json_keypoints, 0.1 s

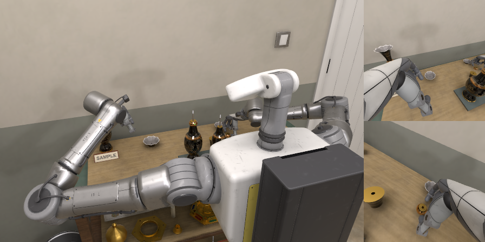R 692 -189 808, -5 25 -97, 98 17 0, 27, tips 15 21 122, 17 80 124, 7 47 80, -11 43 71. L 531 318 1035, 0 -50 -87, -100 0 0, 30, tips 14 -19 122, 16 -83 124, 7 -47 80, -11 -44 71. Base. Camera -466 381 1593, 85 -23 -48, -27 -96 -3
{"right": {"points": [697.3, -219.7, 923.6, 668.8, -193.4, 807.7, 714.8, -185.4, 807.6], "thumb": [14.8, 20.8, 122.0], "index": [17.0, 80.5, 123.8], "middle": [6.7, 47.0, 80.0], "ring": [-10.6, 43.0, 71.1]}, "left": {"points": [531.0, 378.1, 1138.5, 505.8, 318.1, 1034.6, 555.7, 318.0, 1034.6], "thumb": [14.5, -19.0, 122.4], "index": [16.3, -82.8, 123.7], "middle": [6.9, -47.2, 79.7], "ring": [-10.5, -43.7, 71.3]}, "base": [0.0, 0.0, 0.000]}

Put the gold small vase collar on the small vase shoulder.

{"right": {"points": [696.8, -216.7, 914.9, 670.5, -190.0, 798.9, 713.0, -182.6, 799.0], "thumb": [15.3, 24.3, 122.1], "index": [17.0, 77.0, 123.8], "middle": [6.7, 47.0, 79.4], "ring": [-10.6, 43.0, 71.2]}, "left": {"points": [530.7, 378.1, 1138.7, 505.4, 318.1, 1034.8, 555.6, 318.0, 1034.8], "thumb": [13.8, -19.0, 122.3], "index": [16.3, -82.9, 123.8], "middle": [6.9, -47.2, 79.8], "ring": [-10.5, -43.2, 70.5]}}
